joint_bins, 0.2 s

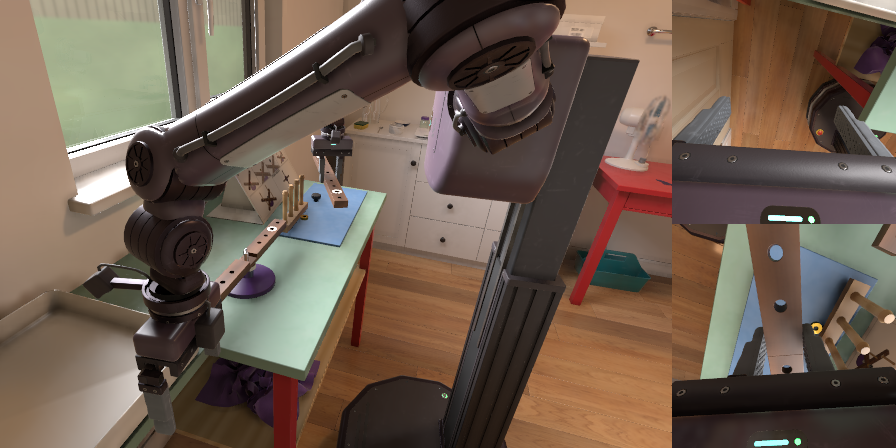R joints 104 68 -112 124 -79 -1 35, 378 -278 175, 0 0 -100, 94 34 0, 36. L joints -38 118 9 100 -55 16 116, 424 463 156, 0 0 -100, 0 -100 0, 110. Torso joints 770. Base. Camera 212 782 568, 11 -89 -45, -98 -16 7

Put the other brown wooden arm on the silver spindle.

147 91 112 123 141 143 121 59 128 128 128 128 128 128 128 255 128 128 128 128
